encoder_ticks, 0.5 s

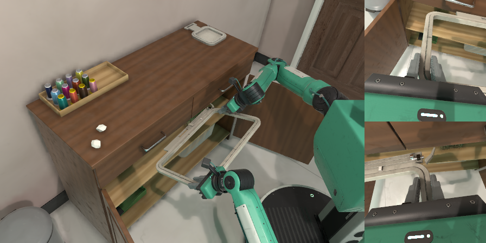R joints 33 72 -30 139 -134 107 88, 459 -411 733, 44 -38 -82, -65 -76 1, 23. L joints 73 32 -69 111 -125 70 35, 635 12 773, 54 -44 -72, -64 -76 -1, 23. Torso joints 359. Camera 765 570 1652, -9 -70 -71, -100 6 6
2428,2862,1702,3635,527,3264,3051,23,2879,2409,1267,3306,623,2839,2451,23,359

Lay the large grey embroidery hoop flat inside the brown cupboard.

2437,2861,1707,3634,535,3274,3046,0,2883,2409,1269,3308,624,2843,2451,0,312
